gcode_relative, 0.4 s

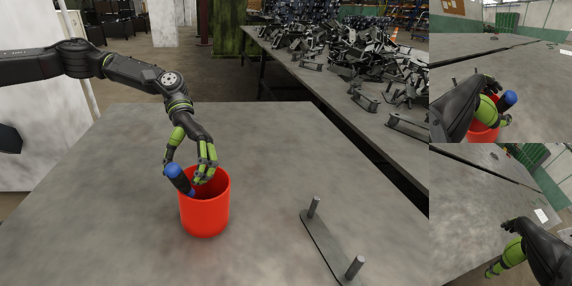R 462 12 389, 0 0 -100, 100 0 0, 96, tips 15 -12 123, 21 106 124, 4 106 125, -13 107 122, -28 104 102. L 485 540 176, 26 -65 -72, -96 -26 -12, 61, tips 15 -9 124, 21 -84 125, 4 -85 125, -13 -85 122, -27 -86 109. Camera 770 339 477, -58 60 -55, 72 69 0

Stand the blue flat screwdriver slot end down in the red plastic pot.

T2 G91 G1 X-19.1 Y26.1 Z51.7 A0.0 B0.0 C0.0 S60.1
